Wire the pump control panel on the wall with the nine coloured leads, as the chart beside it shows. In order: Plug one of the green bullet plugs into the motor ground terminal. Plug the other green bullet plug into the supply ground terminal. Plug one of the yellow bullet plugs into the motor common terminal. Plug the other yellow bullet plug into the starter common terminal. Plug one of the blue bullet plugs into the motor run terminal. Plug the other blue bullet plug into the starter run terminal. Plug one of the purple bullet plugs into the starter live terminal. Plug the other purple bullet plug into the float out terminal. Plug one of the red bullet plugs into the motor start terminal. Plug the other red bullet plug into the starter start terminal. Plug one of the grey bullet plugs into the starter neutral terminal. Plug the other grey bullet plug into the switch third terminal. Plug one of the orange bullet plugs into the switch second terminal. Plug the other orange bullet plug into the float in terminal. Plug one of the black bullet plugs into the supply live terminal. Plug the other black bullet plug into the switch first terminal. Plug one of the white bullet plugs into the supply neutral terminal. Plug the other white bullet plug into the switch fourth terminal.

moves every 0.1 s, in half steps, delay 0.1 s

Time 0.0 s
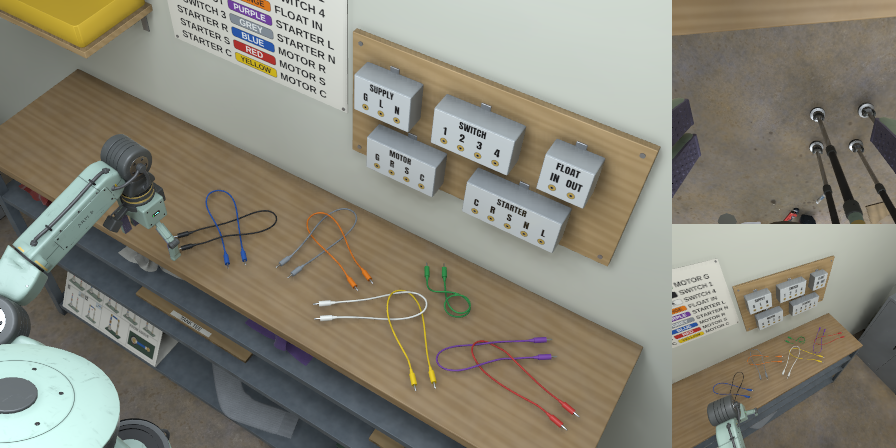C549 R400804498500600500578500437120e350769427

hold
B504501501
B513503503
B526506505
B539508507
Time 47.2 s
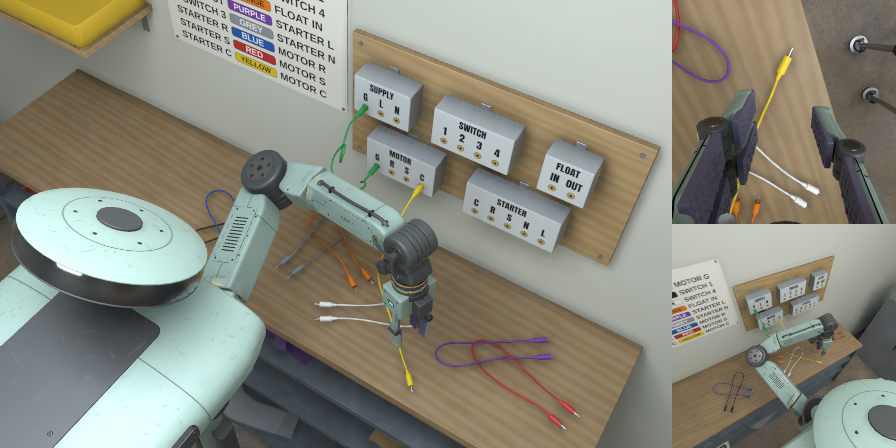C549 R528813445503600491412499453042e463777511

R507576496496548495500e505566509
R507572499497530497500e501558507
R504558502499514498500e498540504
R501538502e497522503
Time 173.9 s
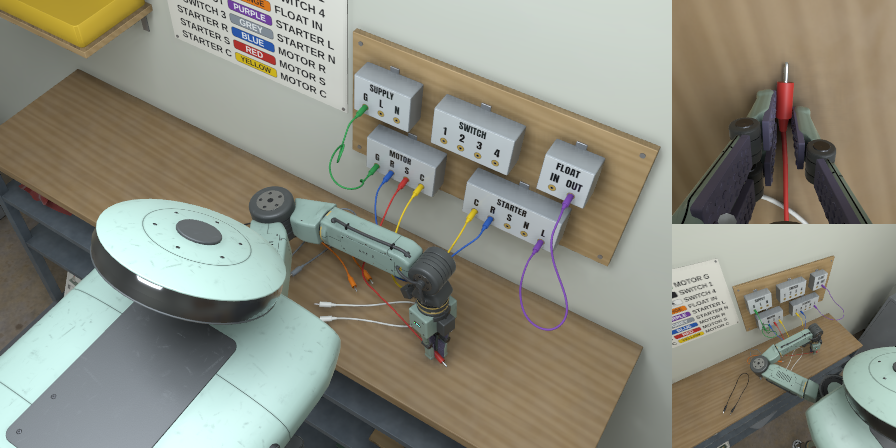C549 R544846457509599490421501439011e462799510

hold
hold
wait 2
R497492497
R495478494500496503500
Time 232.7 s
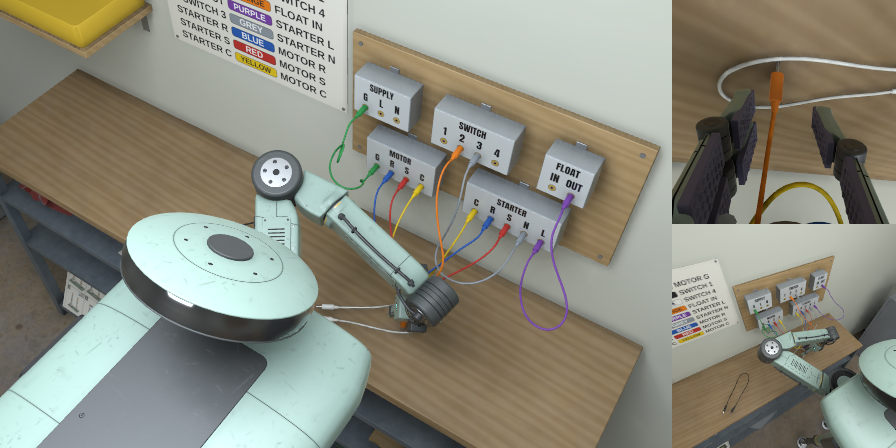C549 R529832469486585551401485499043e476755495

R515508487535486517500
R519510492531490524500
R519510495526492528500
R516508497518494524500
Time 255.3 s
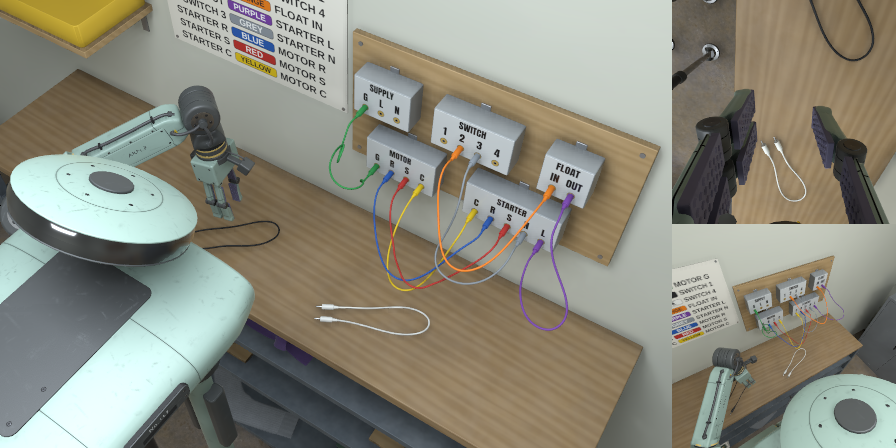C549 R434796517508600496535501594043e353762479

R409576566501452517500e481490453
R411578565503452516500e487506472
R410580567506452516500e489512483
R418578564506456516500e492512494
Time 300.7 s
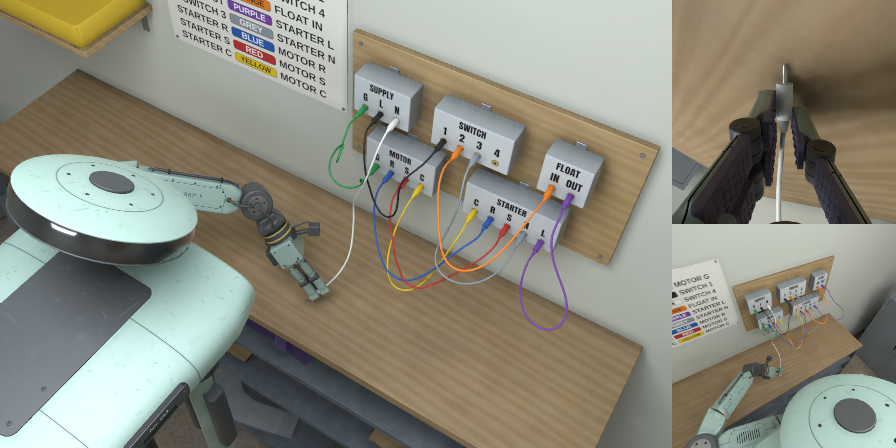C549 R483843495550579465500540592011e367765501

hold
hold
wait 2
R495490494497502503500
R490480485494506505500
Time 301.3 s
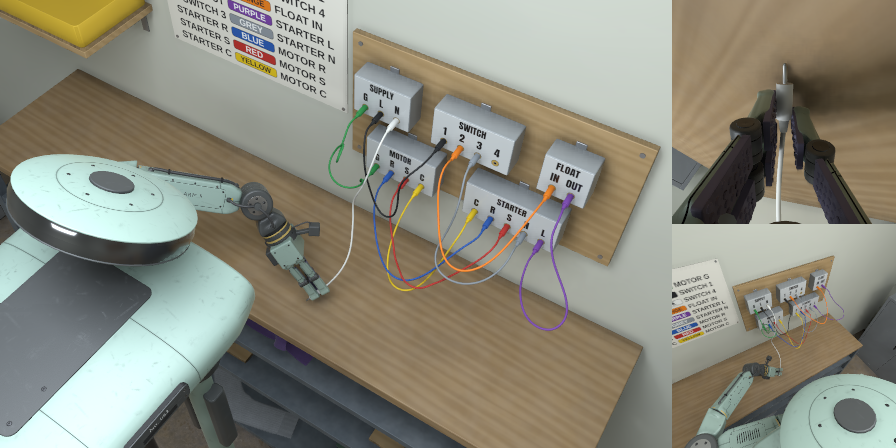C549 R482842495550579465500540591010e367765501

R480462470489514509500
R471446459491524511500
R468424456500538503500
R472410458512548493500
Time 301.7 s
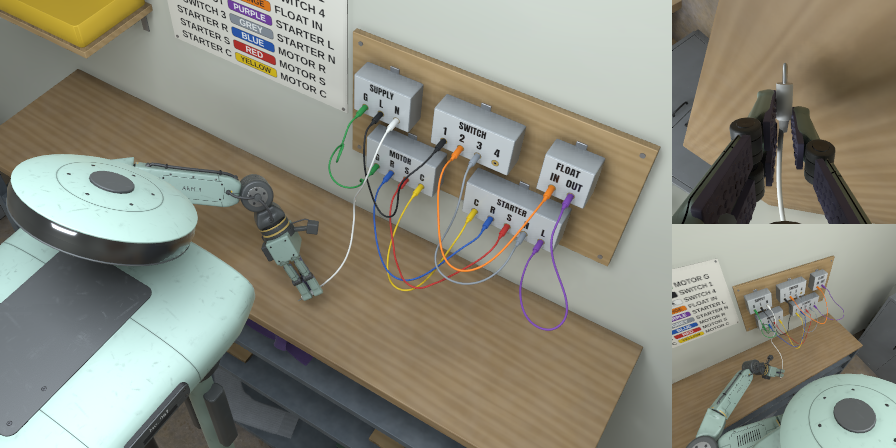C549 R477833488540580456509545589010e366763499

R476396462521556482500e480500480
R479390468529558476500
R484386477536556472500
R491384486542554470500
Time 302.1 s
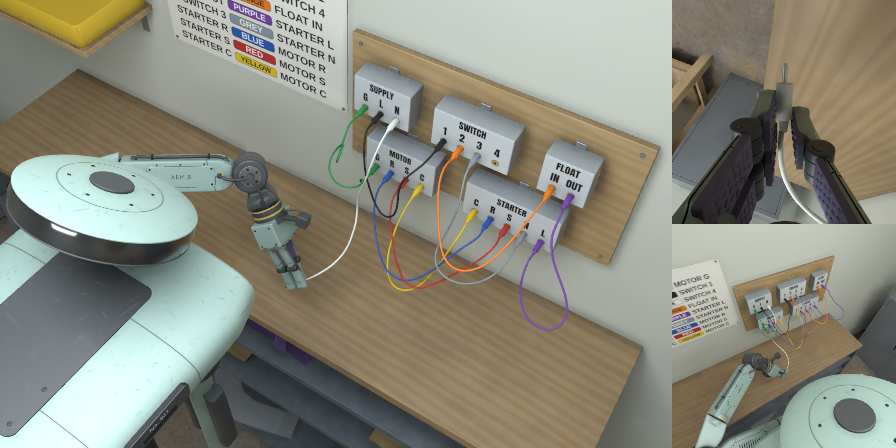C549 R472810481534584457549523584010e362763494

R498382494547554469500
R503380500550556469500e514496517
R514382498551556473500
R530392496547554479500
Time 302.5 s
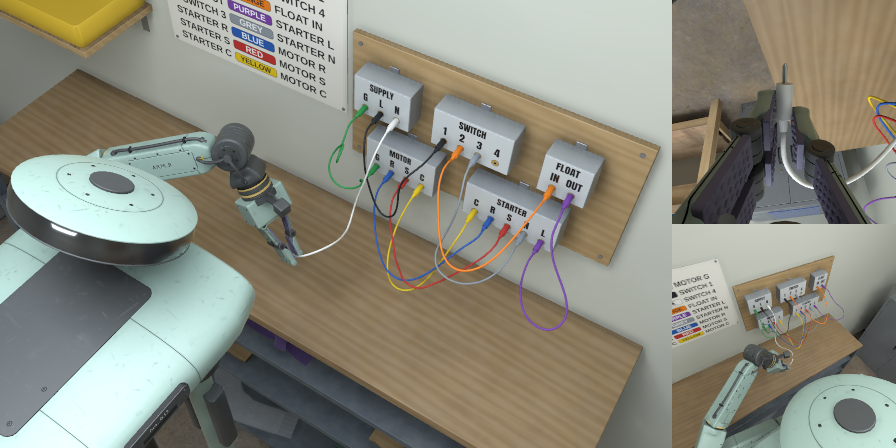C549 R472784480540588475579481558010e365762497

R558408491541552484500e589464569
R581424487537550488500e627468589
R594434484535548492500e645460579
R601436483532548494500
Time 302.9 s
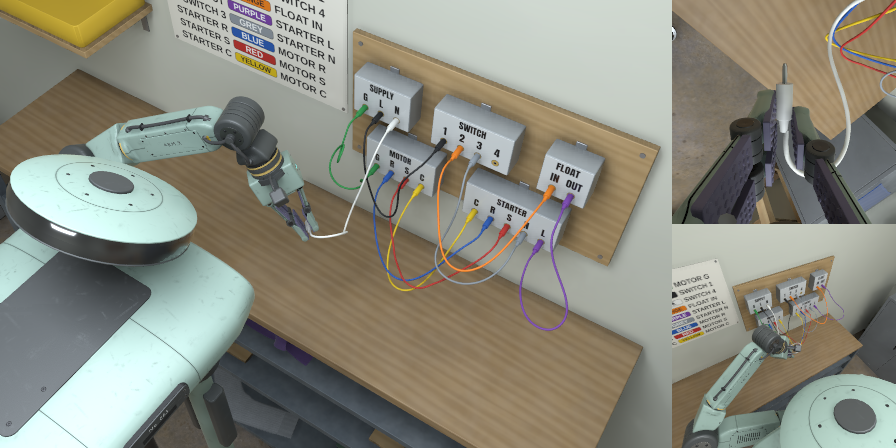C549 R485765478542590486591461516010e389754513

R604436481529548494500
R604438481529548494500e646458521
R607438481528548492500e668484526
R611442483525546492500e657484506
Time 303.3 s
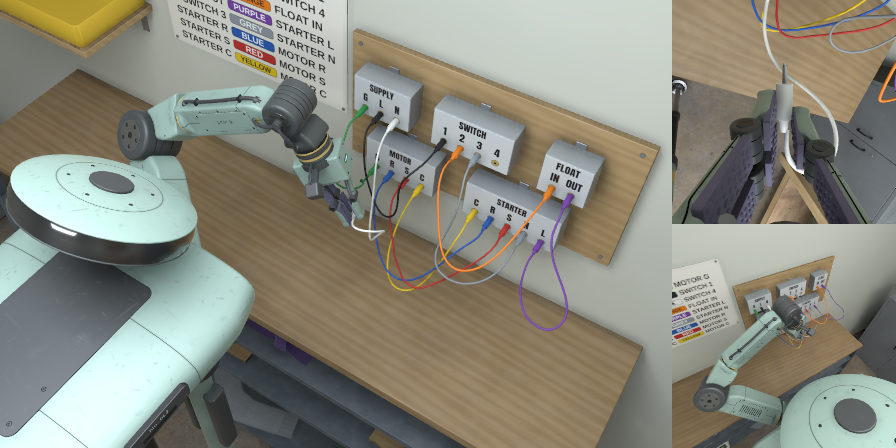C549 R507752474540591491588459475010e422745518

R610456488519536492500e617478487
R611468495514526491500e613494486
R610486504506514492500e602506488
R614500511
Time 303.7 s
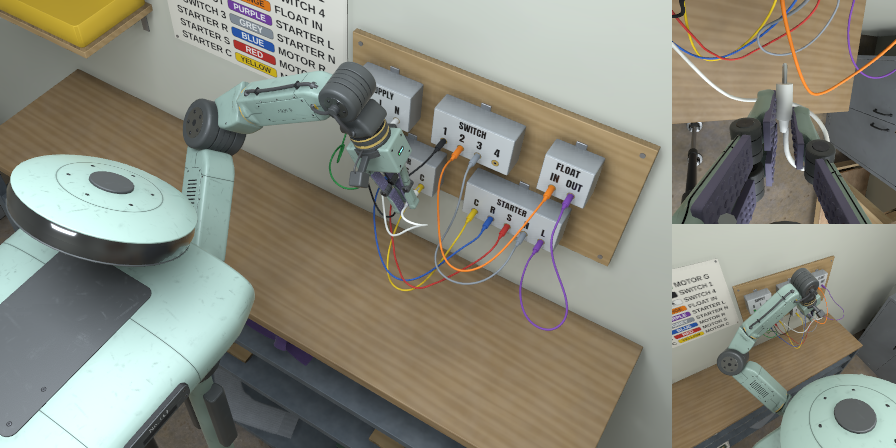C549 R530743472542591492577460450010e447743515

R602510522
R588516533e569522492
R568522547504498502500e559528495
R554528554507498505500
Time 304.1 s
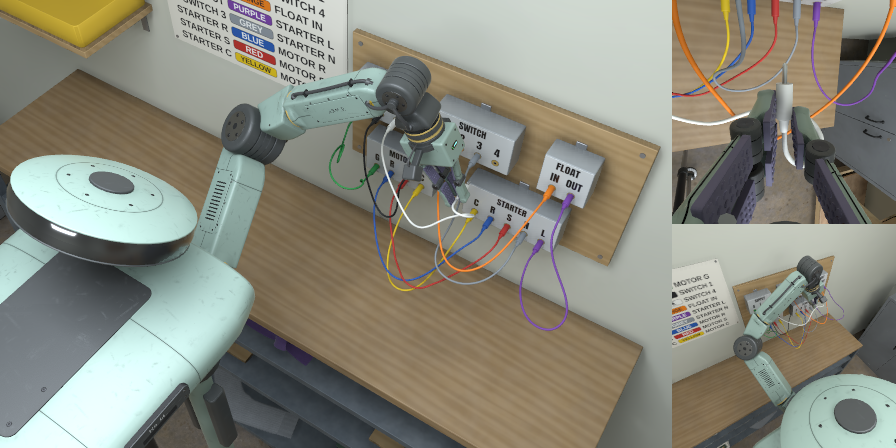C549 R551745478542590492576460449010e461746512

R538522552507498505500
R530518545505498503500
R521512532
R513508518501500502500
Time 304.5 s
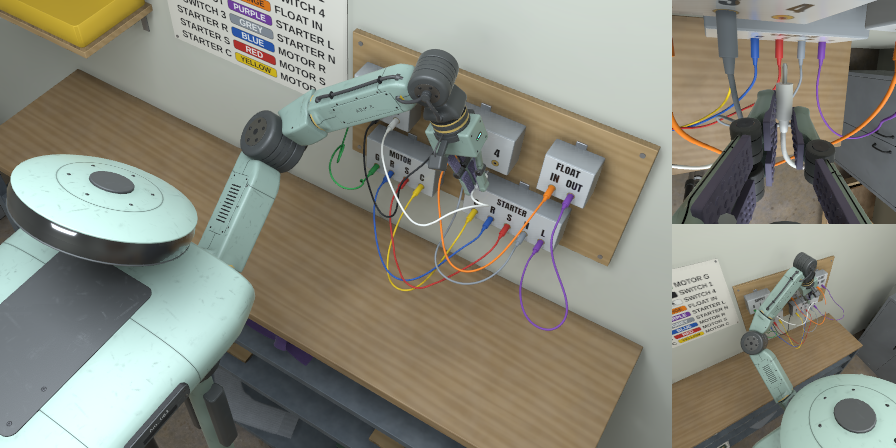C549 R559750488538592495578465448010e466748511

R505502509
hold
hold
hold
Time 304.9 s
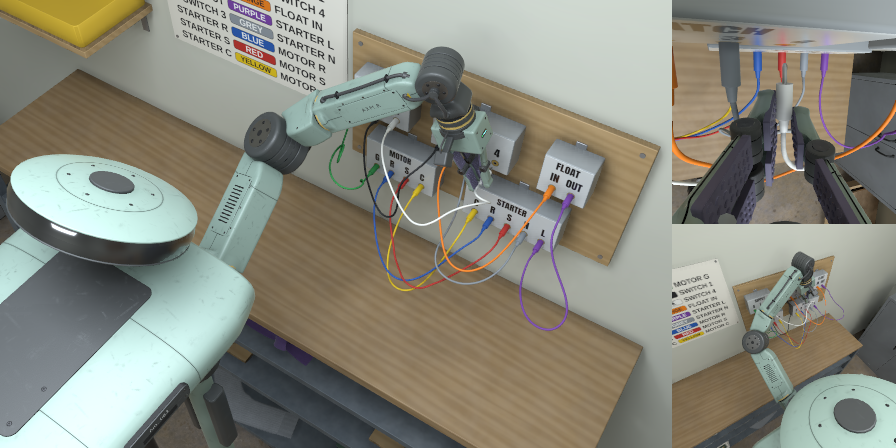C549 R560750490538592496578466448010e467748511

R501500502
R504500505498500501500
R505500509
R506500510498500501500
R508500509
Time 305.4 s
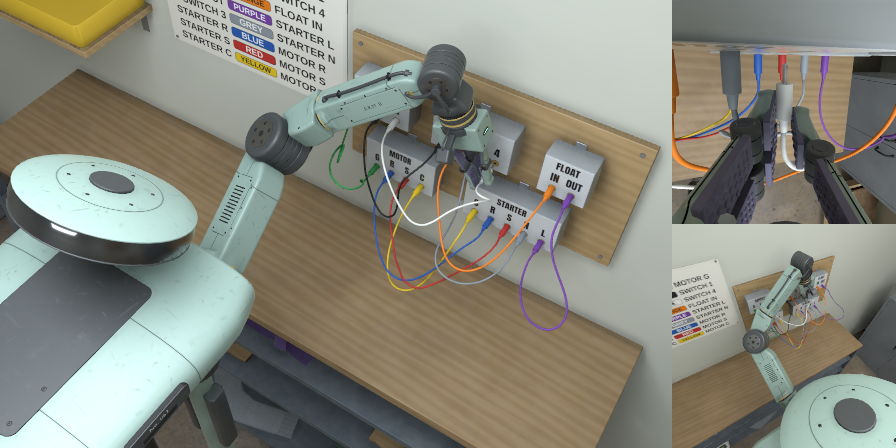C549 R561750491537593495578466448010e468748511

R506500508
R505500509
R506498510
R509500514
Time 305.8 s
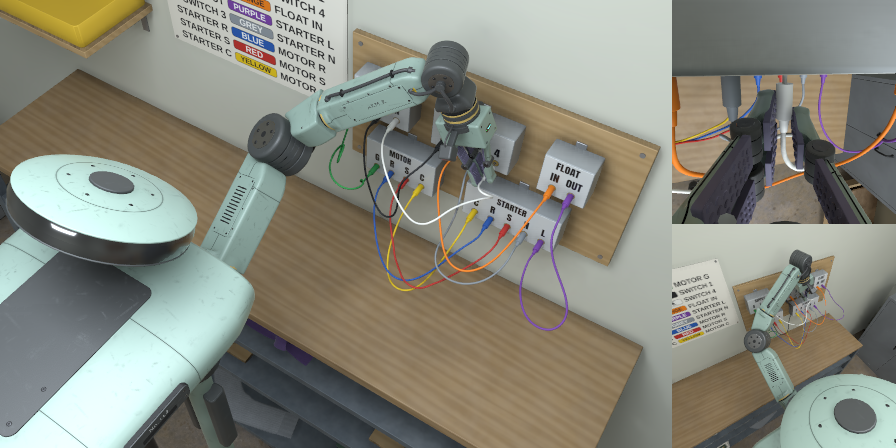C549 R562750493537593494578466448010e469748510

R509502514
R509502514
R509502514
R510502515
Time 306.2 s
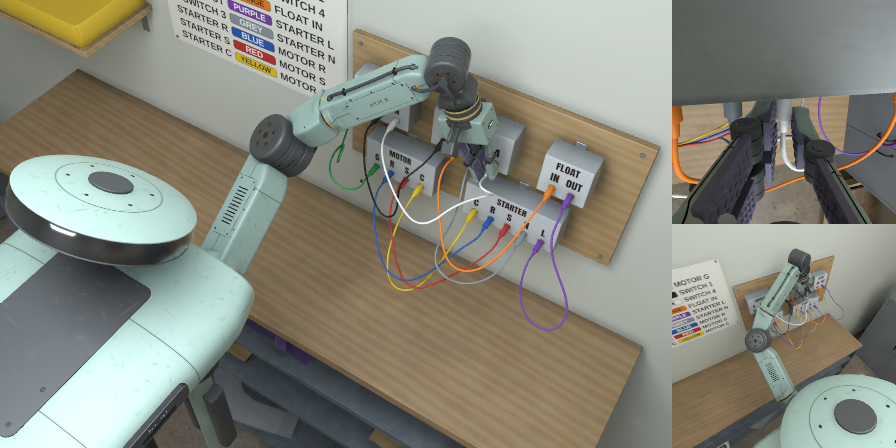C549 R563750494536593494578466448010e470748509

R511502517
R513502518
R511502517
R513502518e497496500
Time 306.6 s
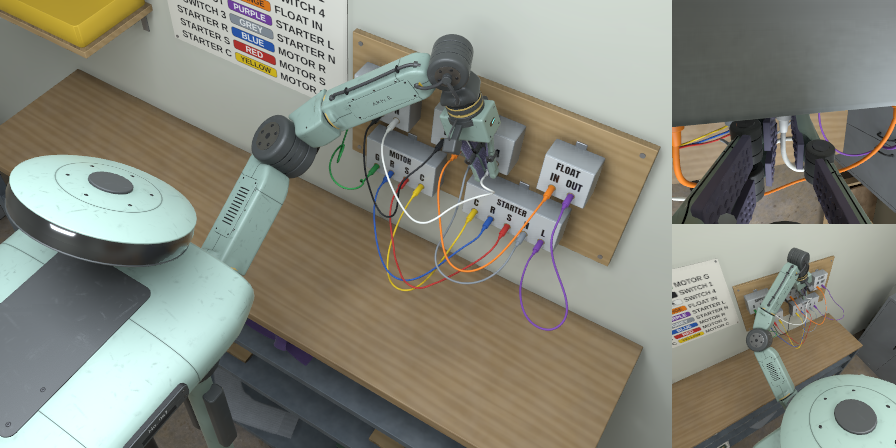C549 R563750495536593493578466448010e471748509

R510502515e493494501
R510504512
R508504509
R506502508
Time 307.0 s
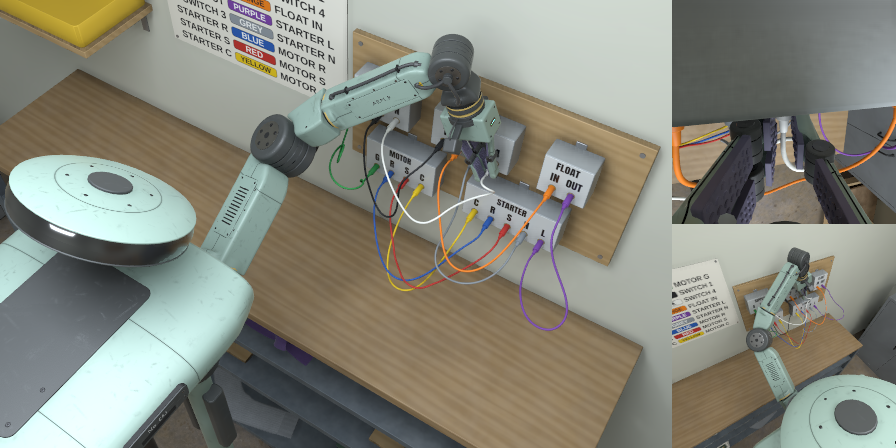C549 R563750495536593494578466448010e470747509

hold
R506502508
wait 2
R503502503
R500502500
R499502498
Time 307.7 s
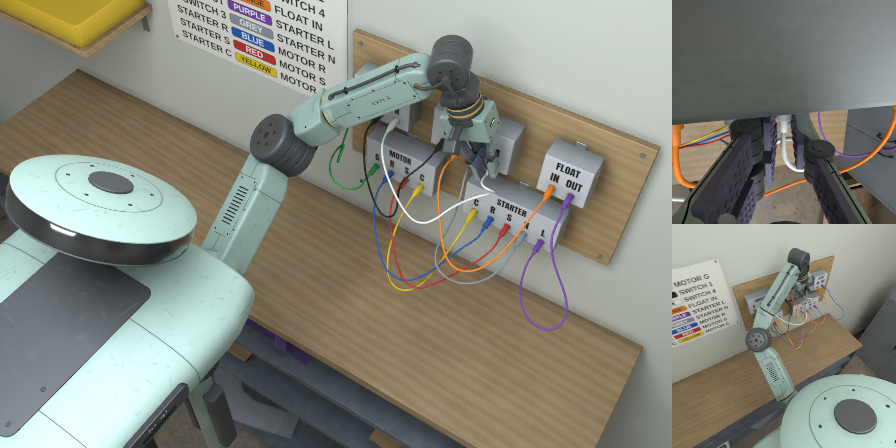C549 R563750495537593494578466448010e469747509

R497502497500500500510
R497502497500500500509
hold
hold
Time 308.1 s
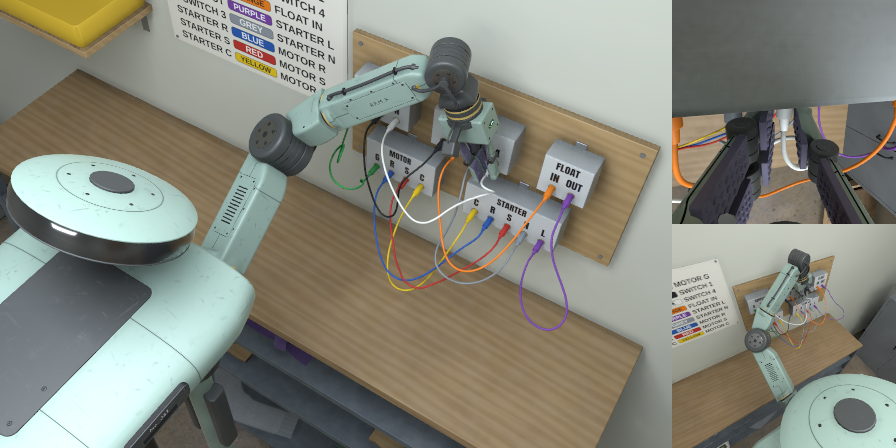C549 R563750494537593495578466448020e469748510

hold
hold
R496492498499500498500
R491482495497500497500
R480470488495502494500
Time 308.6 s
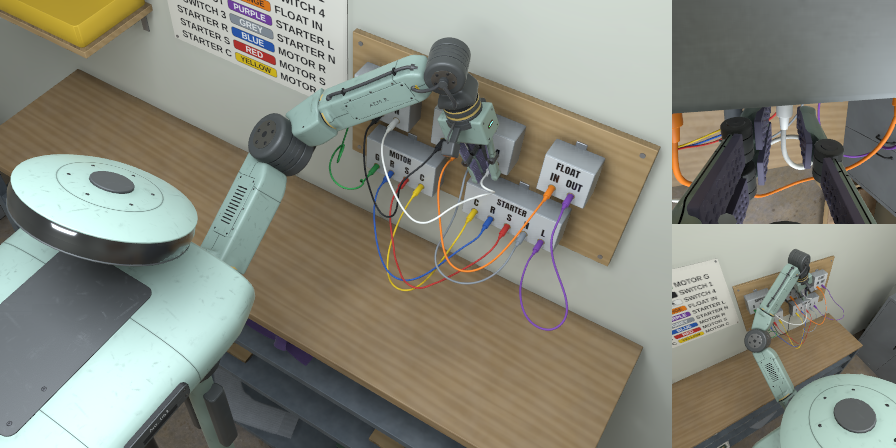C549 R562749494538592494578465448020e468747510

R468464477495502491511
R452466462495500491500
R435472448496500493500e450492518
R415474446e439492520
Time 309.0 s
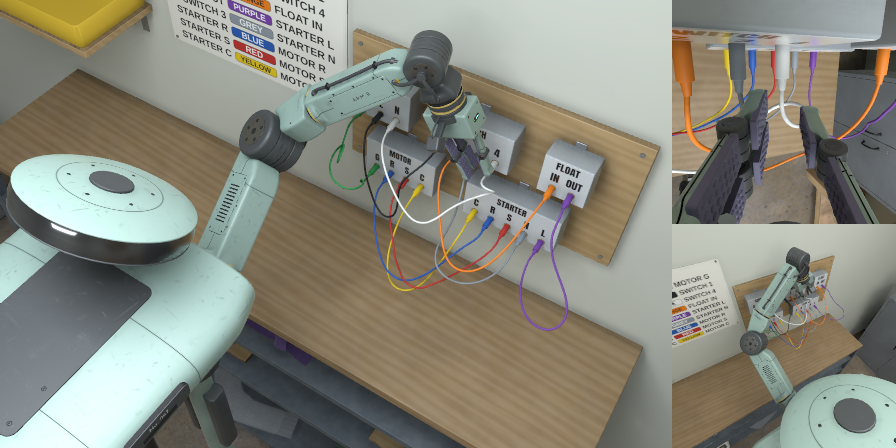C549 R554742488544590491575458449031e460746513

R399476457499502498540e437494519
R384480480502502506540e435494516
R379484505506502513540e437492512
R378486519508504519540e438490507
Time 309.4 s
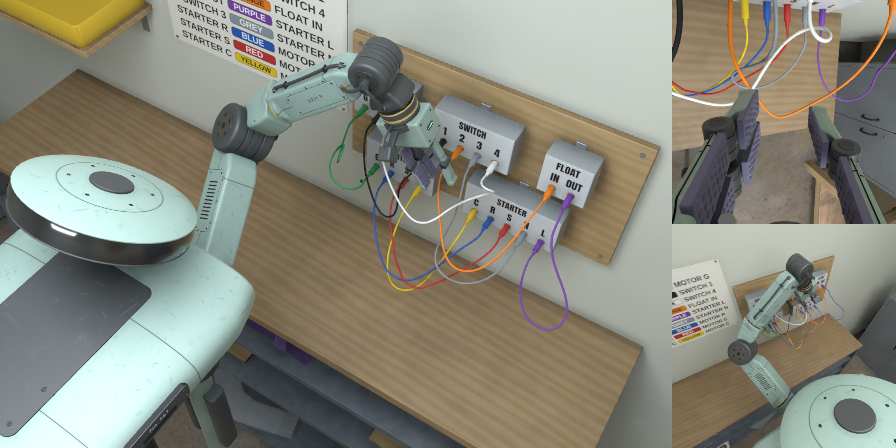C549 R531737481543590492575459448045e446745517

R386490526510504521540e440488503
R411492522507502518532e442484496
R442494515505502512500e451482492
R472498508e474488493
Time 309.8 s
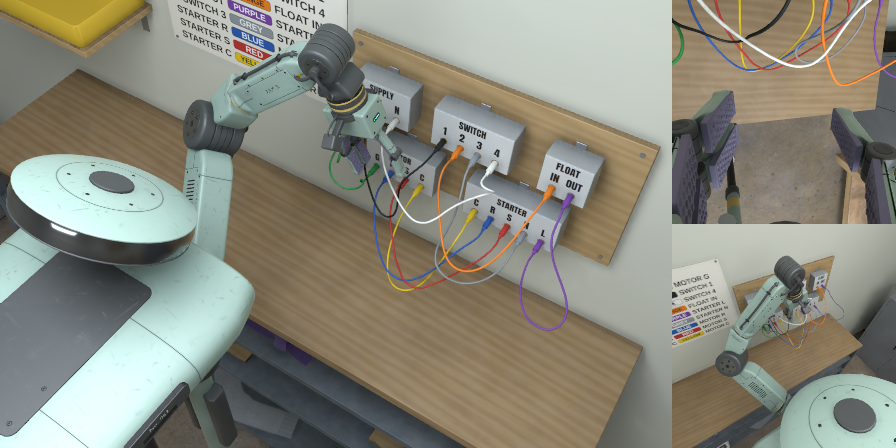C549 R510735485533594497578471445080e433742517

R491500502
hold
hold
R484506503499500498500
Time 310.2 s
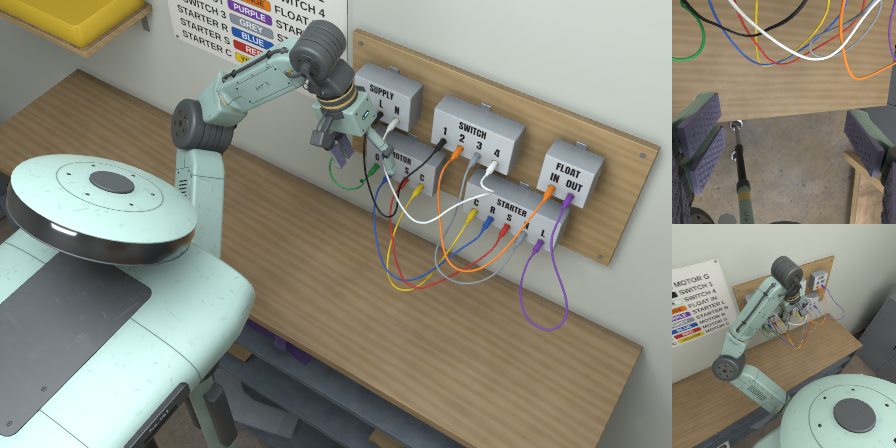C549 R508735486531595497578472444090e432741516

R467512507496500495500
R439520515495500494500e429532518
R416528518495500494500e394534511
R397536521e372532498
